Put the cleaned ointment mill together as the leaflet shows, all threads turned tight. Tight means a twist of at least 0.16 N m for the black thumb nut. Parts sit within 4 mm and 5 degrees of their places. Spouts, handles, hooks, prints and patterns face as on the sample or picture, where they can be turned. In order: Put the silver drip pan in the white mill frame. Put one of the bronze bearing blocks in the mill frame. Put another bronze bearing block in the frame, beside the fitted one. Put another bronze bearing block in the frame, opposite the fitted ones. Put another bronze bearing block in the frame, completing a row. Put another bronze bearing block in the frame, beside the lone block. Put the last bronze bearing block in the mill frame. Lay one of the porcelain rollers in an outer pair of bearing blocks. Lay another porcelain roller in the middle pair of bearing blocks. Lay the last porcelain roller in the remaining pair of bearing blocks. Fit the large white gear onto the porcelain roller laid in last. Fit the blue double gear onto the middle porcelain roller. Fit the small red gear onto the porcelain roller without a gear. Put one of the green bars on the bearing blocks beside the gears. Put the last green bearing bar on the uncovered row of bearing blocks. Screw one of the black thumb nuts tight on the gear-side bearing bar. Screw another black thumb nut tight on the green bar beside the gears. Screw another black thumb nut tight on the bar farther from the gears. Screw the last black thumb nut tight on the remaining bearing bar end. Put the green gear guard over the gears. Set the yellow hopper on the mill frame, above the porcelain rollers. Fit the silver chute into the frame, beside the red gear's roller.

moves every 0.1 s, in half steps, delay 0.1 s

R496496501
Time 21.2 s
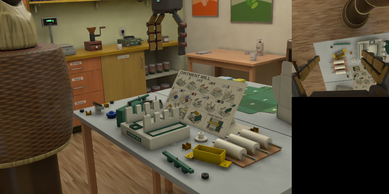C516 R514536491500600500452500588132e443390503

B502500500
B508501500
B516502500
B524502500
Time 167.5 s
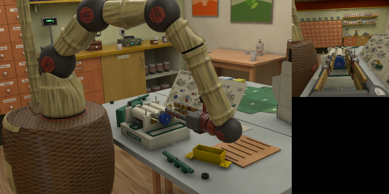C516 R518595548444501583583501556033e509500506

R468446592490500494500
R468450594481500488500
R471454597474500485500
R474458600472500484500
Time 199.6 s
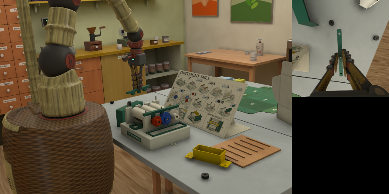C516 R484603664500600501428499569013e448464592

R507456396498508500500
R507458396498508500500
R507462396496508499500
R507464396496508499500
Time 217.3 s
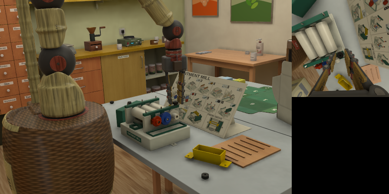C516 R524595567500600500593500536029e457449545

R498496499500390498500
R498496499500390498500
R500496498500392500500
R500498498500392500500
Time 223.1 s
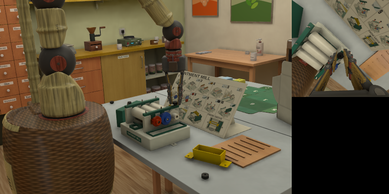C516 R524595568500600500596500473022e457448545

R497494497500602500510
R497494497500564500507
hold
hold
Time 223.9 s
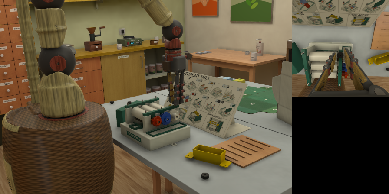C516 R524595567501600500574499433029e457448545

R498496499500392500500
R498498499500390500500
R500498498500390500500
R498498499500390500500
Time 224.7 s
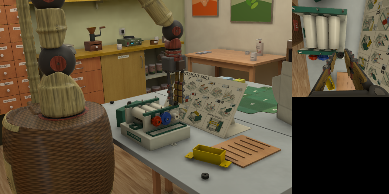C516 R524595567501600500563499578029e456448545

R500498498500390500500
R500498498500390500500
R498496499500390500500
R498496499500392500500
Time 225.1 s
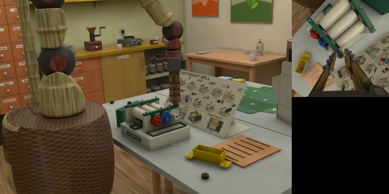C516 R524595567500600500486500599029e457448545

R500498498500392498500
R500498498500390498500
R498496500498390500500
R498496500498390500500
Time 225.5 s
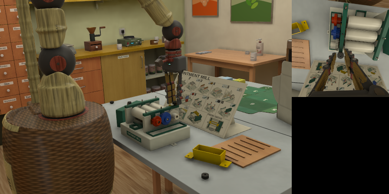C516 R524595567501600500419500558029e457448545

R500498498500390500500
R500498498500390500500
R498498499500390500500
R498496499500390500500
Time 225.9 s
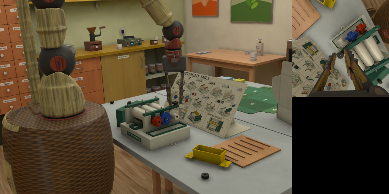C516 R524595567500600500402500480029e457448545

R498496499500390500500
R500496498501390498500
R500498498502390500500
R498498499500392500500
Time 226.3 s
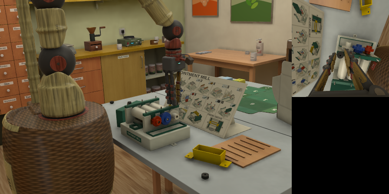C516 R524595567501600500439500421029e457448545

R500498500500398498482
R498496499500436498500
R498496499500478500500
hold
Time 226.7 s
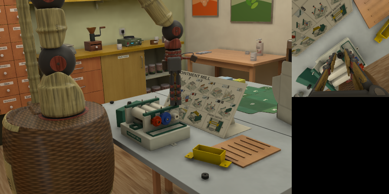C516 R524595567501600500503500400029e456448545

R500498498500500500500
hold
hold
hold
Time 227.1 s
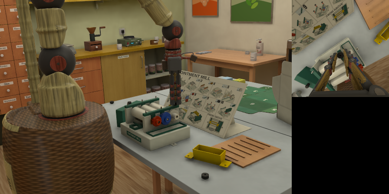C516 R524595567501600500503500400022e457448545

hold
R500498498500546500500
R500498498500590500500
R500496498500608500500
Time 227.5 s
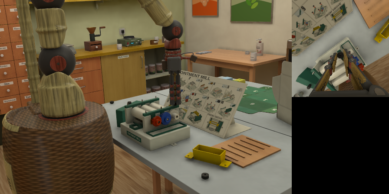C516 R524595567501600500490500400021e457448545

R500496498500610500500
R500496498500610500500
R500496498502604500500
R499496496502580500500
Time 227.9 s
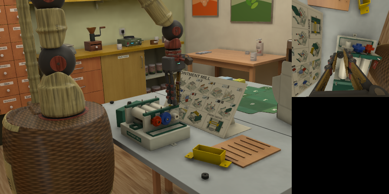C516 R524595567501600499421500438021e457448545

R499496496502552500500
R499496496500540500500
R498496499500536500500
R498496499500536500500
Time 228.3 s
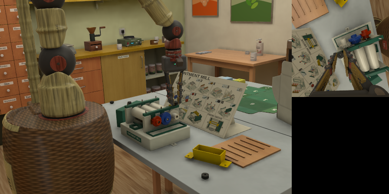C516 R524595567500600500402500480021e457448545

R497496497500542500500
R497496497500566500500
R497496497500592500500
R497496497502606500500
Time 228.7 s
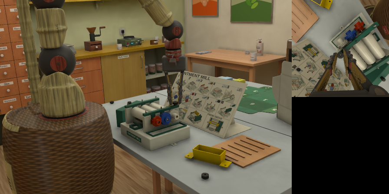C516 R524595567501600500401501516021e457448545

R498496499502610500500
R498496499500610500500
R498496499500610502500
R498496499500610502500
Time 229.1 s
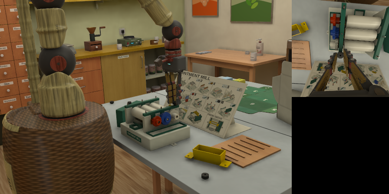C516 R524595567501600500452501588021e457448545

R498496499500606500500
R498496499502580500500
R498496499502552500500
R498496499502540500500
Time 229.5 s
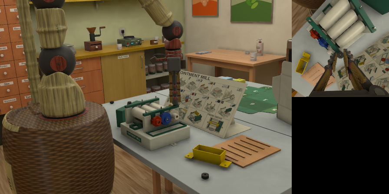C516 R524595567501600499512500599021e457448545

R498496499502536500500
R498496499502536500500
R498496499502542500500
R498496499502566500500
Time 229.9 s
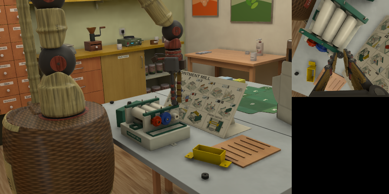C516 R524595567501600499543500590021e457448545

R498496499502592500500
R498496499502606500500
R498496499502610500500
R500496498502610500500
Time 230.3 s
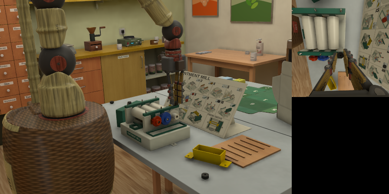C516 R524595567501600499590500543021e457448545

R500496498502610500500
R500496498502610500500
R500496498502610500500
R500496498502610500500
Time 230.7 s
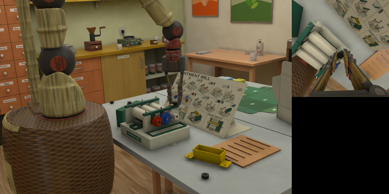C516 R524595567500600500596500473021e457448545

R500496498500602500510
R500496498500564500508
R500496498500524500500
hold
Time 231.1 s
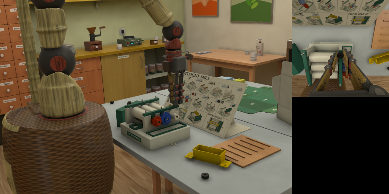C516 R524595567500600500558500418021e457448545

R498496499500492500500
R498498499500454500500
R498498499500414500500
R500498498500394500500
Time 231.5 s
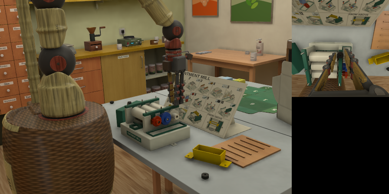C516 R524595567500600500567500426030e457448545

R500496498500390500500
R498496499500390500500
R498496499500390500500
R498498499500390500500
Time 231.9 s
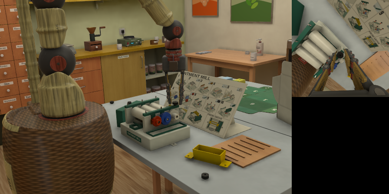C516 R524595567500600500600500496030e457448545

R500498498500390500500
R500498498500390500500
R500496500500392500500
R498496499500392500500
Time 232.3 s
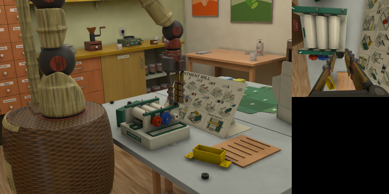C516 R524595567500600499571500571030e457448545

R498498499500390500500
R500498498500390500500
R500498498500390500500
R500496498500390500500
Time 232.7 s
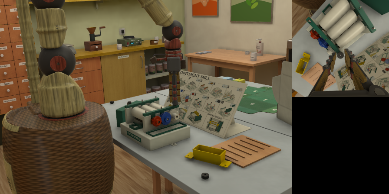C516 R524595567500600500487500599030e457448545

R498496499500390500500
R498496499500390500500
R498498499500390500500
R500498500500390500500
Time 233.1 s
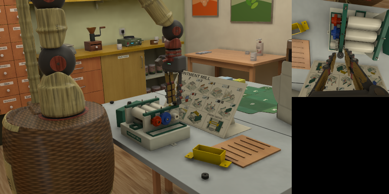C516 R524595567500600500425500566030e457448545

R500498500500390500500
R500496498500390498500
R498496499500390498500
R498496499500392500500
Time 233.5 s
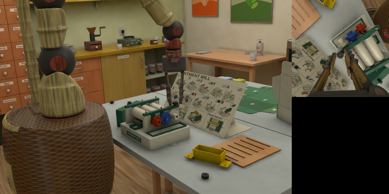C516 R524595567500600500400500491030e457448545

R500498498500392500500
R500498498500390500500
R498498499500390500500
R498496499500390500500
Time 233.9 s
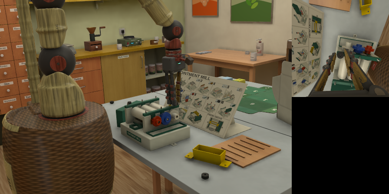C516 R524595567500600500447500415030e457448545

R500496498500398500482
R500498498500436500500
hold
hold
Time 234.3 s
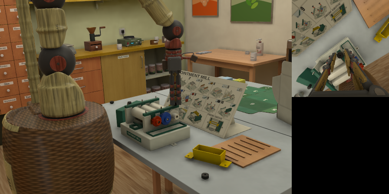C516 R524595567500600500501500400030e457448545

hold
hold
hold
hold
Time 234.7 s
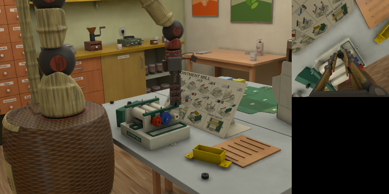C516 R524595567500600500502500400022e457448545

hold
R499496496500544500500
R499496496500590500500
R499496496500608500500
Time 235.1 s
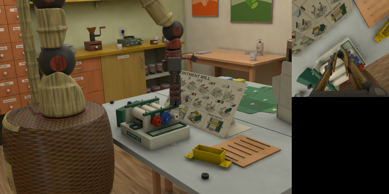C516 R524595567500600500481500402021e457448545

R497496497500610500500
R497496497500612500500
R497496497500612500500
R497496497500612500500
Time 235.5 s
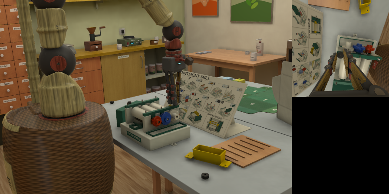C516 R524595567500600500416500446021e457448545

R497496497500612500500
R497496497500612500500
R498496499500610500500
R498496499500610500500
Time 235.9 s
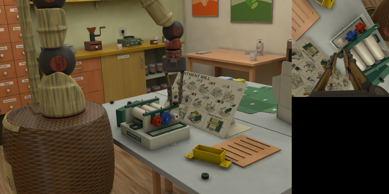C516 R524595567500600500401500515021e457448545

R498496499500612500500
R498494499500612500500
R498494499500610500500
R498494499500610500500
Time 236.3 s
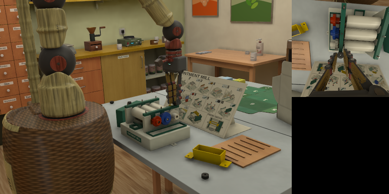C516 R524595567500600500452500588021e457448545

R498494499500610500500
R498494499500610500500
R498494500500610500500
R498494500500610500500
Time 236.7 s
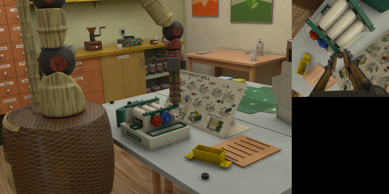C516 R524595567500600500531500595021e457448545

R500494500500610500500
R498498499500496500500
hold
hold
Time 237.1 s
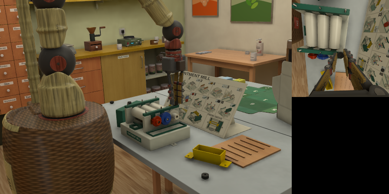C516 R524595567500600500559500581021e457448545

hold
hold
R498498499500524500500
R498498499500544500500
